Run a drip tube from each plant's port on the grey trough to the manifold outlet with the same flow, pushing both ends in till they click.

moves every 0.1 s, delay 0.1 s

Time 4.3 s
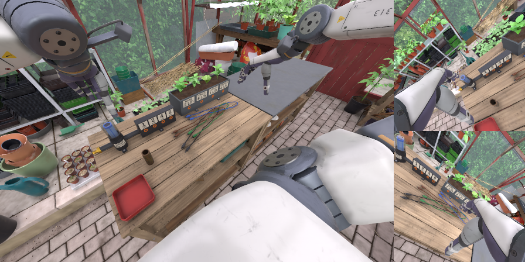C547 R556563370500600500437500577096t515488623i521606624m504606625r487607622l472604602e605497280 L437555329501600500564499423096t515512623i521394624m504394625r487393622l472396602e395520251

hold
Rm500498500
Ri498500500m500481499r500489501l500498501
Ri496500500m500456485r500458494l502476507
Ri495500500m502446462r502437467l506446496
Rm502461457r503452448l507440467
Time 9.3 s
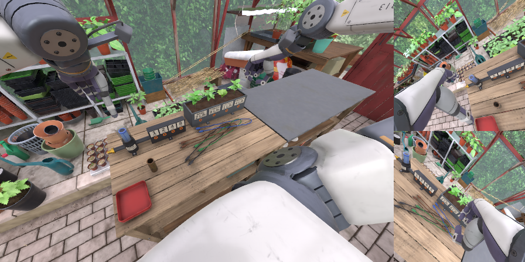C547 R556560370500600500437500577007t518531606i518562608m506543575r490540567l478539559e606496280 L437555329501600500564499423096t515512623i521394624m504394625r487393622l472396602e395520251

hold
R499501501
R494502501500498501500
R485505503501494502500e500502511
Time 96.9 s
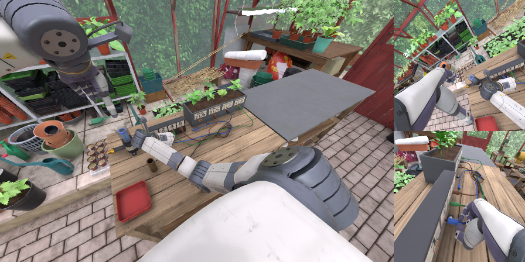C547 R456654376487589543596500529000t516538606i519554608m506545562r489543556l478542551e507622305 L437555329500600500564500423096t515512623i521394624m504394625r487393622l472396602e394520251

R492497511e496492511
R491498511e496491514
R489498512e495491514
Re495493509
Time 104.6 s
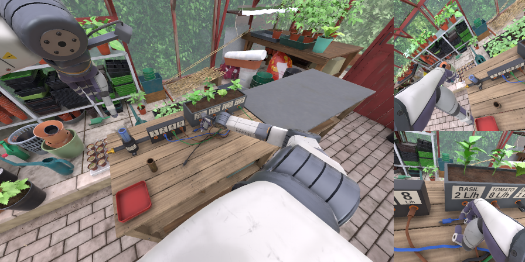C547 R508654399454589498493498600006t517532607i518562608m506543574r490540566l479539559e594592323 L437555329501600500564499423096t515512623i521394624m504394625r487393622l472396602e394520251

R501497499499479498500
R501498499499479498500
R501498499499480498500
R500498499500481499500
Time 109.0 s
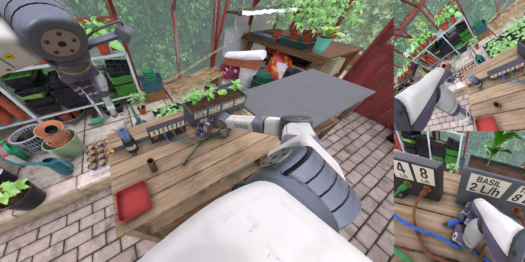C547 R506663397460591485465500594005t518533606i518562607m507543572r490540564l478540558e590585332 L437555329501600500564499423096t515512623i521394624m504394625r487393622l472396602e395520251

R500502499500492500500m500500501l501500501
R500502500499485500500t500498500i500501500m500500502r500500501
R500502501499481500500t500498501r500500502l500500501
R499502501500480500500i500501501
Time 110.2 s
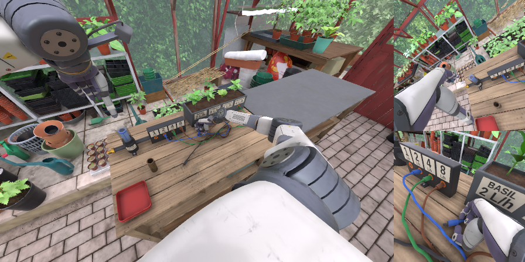C547 R505663397470591471431500572006t518532606i518562608m507543574r491540566l478539559e583590334 L437555329501600500564500423096t515512623i521394624m504394625r487393622l472396602e394520251

R500503500t500503500i501495500
Ri501495500r500500499
Ri500495500
Rt499497500i500495500
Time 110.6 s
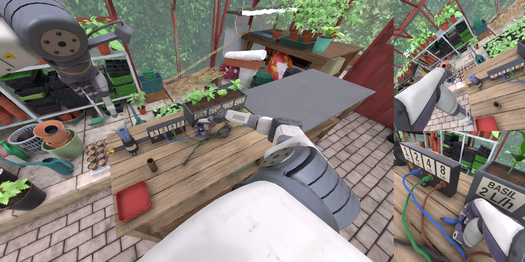C547 R506663397470591471431500572000t518536606i519555608m507543574r490540567l478539559e583590334 L437555329501600500564500423096t515512623i521394624m504394625r487393622l472396602e394520251

Ri500495499
Ri501495499
Ri501495498
Rt500504499i501497498
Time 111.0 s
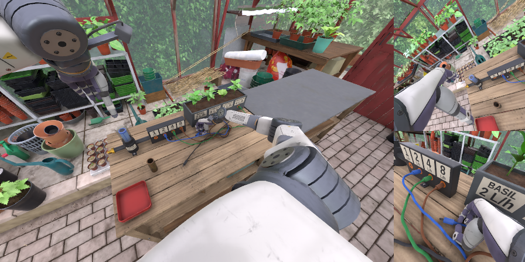C547 R505663397470591471431500572000t518534606i519551608m507543574r490540566l478539559e583590334 L437555329501600500564499423096t515512623i521394624m504394625r487393622l472396602e395520251

Rt500509497i501493496m500500497r500500497l501500498
Rt501512495i502490494
Ri501490493m500500497r500500497l501501497
Rt500512495i501490493m500500497r500500497
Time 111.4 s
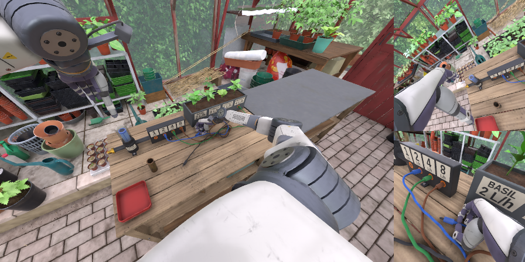C547 R505663397470591471431500572000t518535606i520550607m507543571r490540563l479540557e583590334 L437555329501600500564500423096t515512623i521394624m504394625r487393622l472396602e394520251

Rm500500497r500500497l500500498
Rm500500497r500500497l500500498
Rm500500497r500500497l500500498
R500501501m500500497l500501498
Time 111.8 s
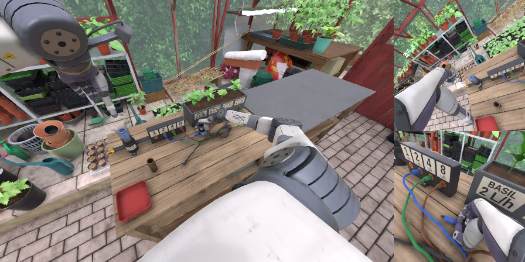C547 R506663397470591471431500572000t518536606i520550607m507543568r490540560l479540555e583590334 L437555329501600500564500423096t515512623i521394624m504394625r487393622l472396602e394520251

Rm500500497r500501498l500501498
Rl500501498
Rm500501498r500501498
Rt501511495m500501499r500501499
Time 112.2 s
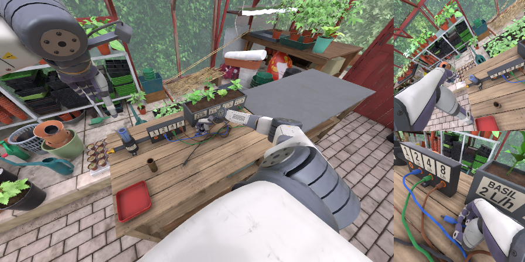C547 R506663397470591470431500572000t518536606i520550608m507544564r490541557l478541552e583590334 L437555329501600500564500423096t515512623i521394624m504394625r487393622l472396602e394520251

Rt500506497i500497497m500500503r500499502l500500501
Rt499499500i499507500m500499508r500499507l501498505
Rt499496500i498511500m499499509r500499506l501498507
Rt499495502i498511501
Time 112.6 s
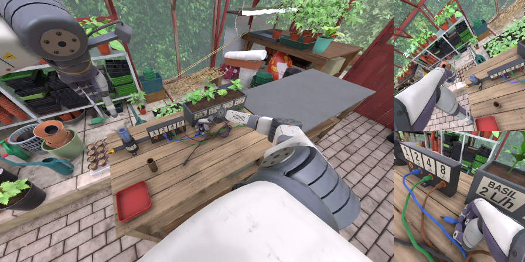C547 R506663397470591471431500572000t518535605i519556607m507543571r491540562l479540556e583590334 L437555329501600500564499423096t515512623i521394624m504394625r487393622l472396602e395520251

R500500500t500495501i499509501m500500502r500500502l500499503
Ri499506501m500500502r500500502
Rt499497501l500500501
R499501498i499503500r499501502
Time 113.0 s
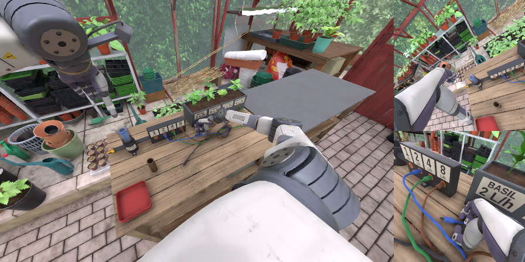C547 R506663397470591471431500572008t518531606i518564607m506543574r491540565l479539559e583590334 L437555329501600500564499423096t515512623i521394624m504394625r487393622l472396602e395520251

R497502493t500504499i501496499m500501499r499501500l500500499
R496503490t501509496i502491496m500500497r500500497l500500497
R496503492t501511495i502489495m500500497r500500497l501500497
R498502497t501507497m500500497r500500497l501501497
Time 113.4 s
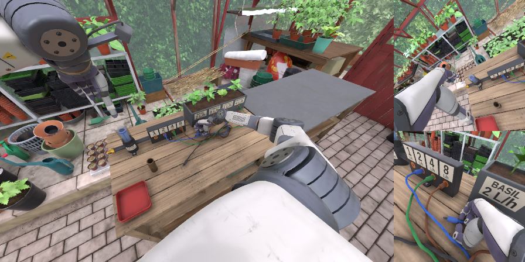C547 R505664394470591471431500572000t518537604i519559605m506543572r490540564l479539557e584590333 L437555329501600500564499423096t515512623i521394624m504394625r487393622l472396602e394520251

Rt500501501i500498501m500500497r500500497
Rt499496503i499502503m500500497l500500498
Rt500497502m500500497r500500497l500500498
Rt500502500i500498500m500500497r500501498l500501498
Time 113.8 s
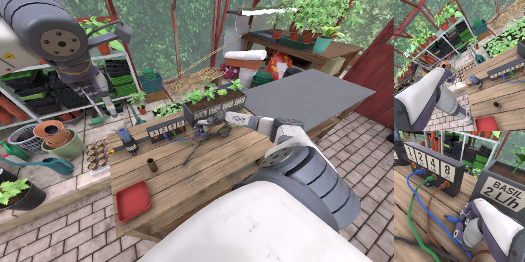C547 R504664394470591471431500572000t518538604i519557606m506543568r490540560l479540555e584590333 L437555329501600500564499423096t515512623i521394624m504394625r487393622l472396602e395520251

Rt501506498i501495498m500500497r500501498
Rt500507497i501493497r500501498l500501498
Rt500508497i501493497m500501498
Ri501492497r500501498
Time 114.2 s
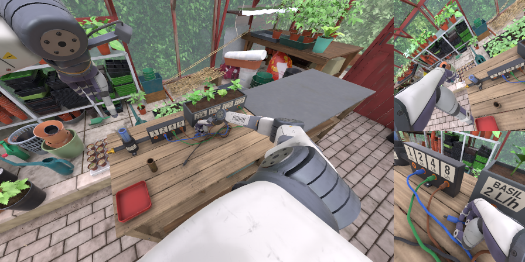C547 R504664394470591471431500572000t518539604i519556606m506543565r490541558l478541552e584590333 L437555329501600500564499423096t515512623i521394624m504394625r487393622l472396602e395520251

Rt501508496m500501498l500501499
Rt501508496r499501499
R500498499i502492496r499501499
R502490497t501509496
